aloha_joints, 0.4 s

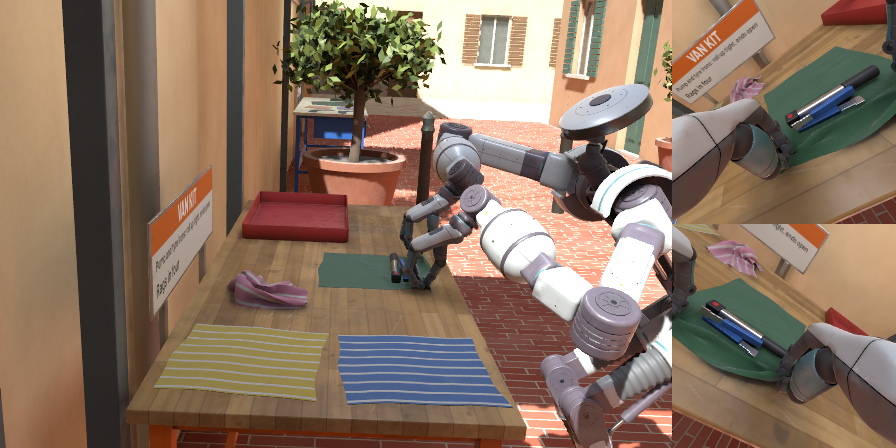R joints 138 38 -98 130 -123 85 -86, 646 -15 886, 4 0 -100, 100 1 4, 0, tips 22 53 151, 31 69 154, 6 66 152. L joints 89 59 -46 134 48 -93 59, 653 224 869, 4 1 -100, -100 -1 -4, 0, tips 22 -53 150, 30 -69 153, 6 -67 151. Torso joints 271. Base. Camera 882 1900 1459, 0 -97 -26, -100 -2 4
[1.558, 1.026, -0.794, 2.332, 0.840, -1.622, 1.034, 0.00, 0.022, -0.053, 0.150, 0.030, -0.069, 0.153, 0.006, -0.067, 0.151, 2.407, 0.657, -1.715, 2.263, -2.149, 1.489, -1.495, 0.00, 0.022, 0.053, 0.151, 0.031, 0.069, 0.154, 0.006, 0.066, 0.152, 0.271, 0.000, 0.000, 0.000]

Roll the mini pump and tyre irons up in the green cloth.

[1.558, 1.024, -0.796, 2.332, 0.840, -1.625, 1.034, 0.00, 0.024, -0.072, 0.143, 0.029, -0.053, 0.147, 0.006, -0.064, 0.151, 2.407, 0.657, -1.715, 2.262, -2.148, 1.489, -1.496, 0.00, 0.024, 0.070, 0.143, 0.029, 0.055, 0.148, 0.007, 0.062, 0.151, 0.271, 0.000, 0.000, 0.000]
